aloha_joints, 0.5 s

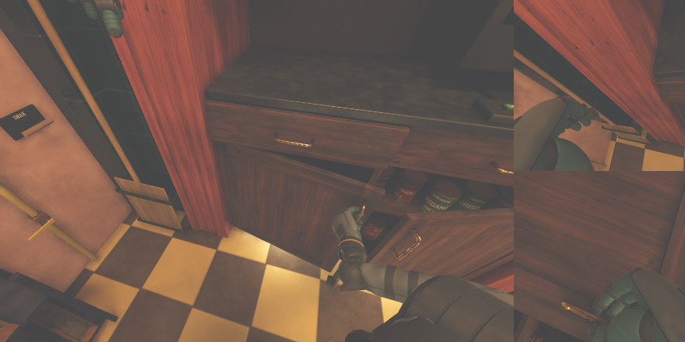R joints -29 57 -21 109 -46 -72 42, 304 -475 140, 8 -94 -34, 100 9 0, 1, tips 16 41 125, 21 61 126, 4 53 126, -13 51 122, -28 54 110. L joints 133 -11 -81 21 85 -99 32, 513 -18 665, 0 0 -100, -100 0 0, 96, tips 15 12 123, 21 -106 124, 4 -106 125, -13 -107 122, -28 -104 102. Torso joints 510. Camera 126 -38 718, 63 -31 -71, -44 -90 0
[2.329, -0.188, -1.420, 0.362, 1.488, -1.721, 0.553, 1.00, 0.015, 0.012, 0.123, 0.021, -0.106, 0.124, 0.004, -0.106, 0.125, -0.013, -0.107, 0.122, -0.028, -0.104, 0.102, -0.511, 0.991, -0.371, 1.895, -0.800, -1.261, 0.729, 0.01, 0.016, 0.041, 0.125, 0.021, 0.061, 0.126, 0.004, 0.053, 0.126, -0.013, 0.051, 0.122, -0.028, 0.054, 0.110, 0.510]

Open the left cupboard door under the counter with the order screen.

[2.328, -0.186, -1.420, 0.362, 1.488, -1.720, 0.552, 1.00, 0.015, 0.012, 0.123, 0.021, -0.106, 0.124, 0.004, -0.106, 0.125, -0.013, -0.107, 0.122, -0.028, -0.104, 0.102, -0.560, 0.829, -0.490, 2.045, -0.989, -1.443, 0.631, 0.00, 0.019, 0.072, 0.110, 0.020, 0.043, 0.119, 0.004, 0.046, 0.121, -0.013, 0.052, 0.122, -0.027, 0.052, 0.109, 0.510]
